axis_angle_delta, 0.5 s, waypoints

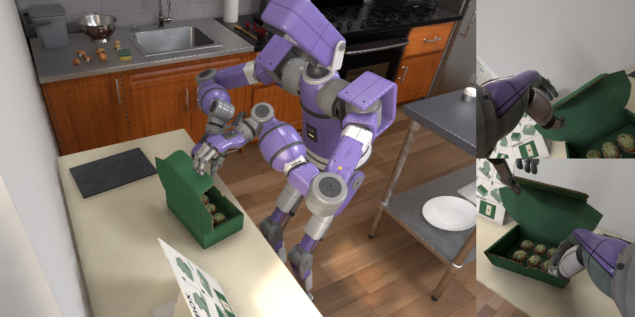R 430 -82 959, 0 39 -92, 100 0 0, 9, tips 15 35 124, 20 59 125, 4 59 125, -13 60 122. L 509 27 1093, 47 -1 -88, -88 0 -47, 50, tips 15 -15 124, 21 -79 125, 4 -81 125, -12 -79 122. Base. Camera 950 753 1772, -49 -63 -60, -81 58 5

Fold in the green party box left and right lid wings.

right position: 5.9 -10.8 8.2; rotation: 0.96 -0.25 -0.13 9.1; gripper: 4.9; thumb: 0.0 -2.1 0.0; index: 0.1 2.0 0.0; middle: 0.0 2.0 0.0; ring: 0.0 2.0 0.0
left position: 3.6 12.3 1.3; rotation: -0.78 0.61 -0.14 25.7; gripper: 4.9; thumb: 0.0 0.0 0.0; index: 0.0 0.0 0.0; middle: 0.0 0.1 0.0; ring: 0.0 0.0 0.0
base: 0.0 0.0 0.0
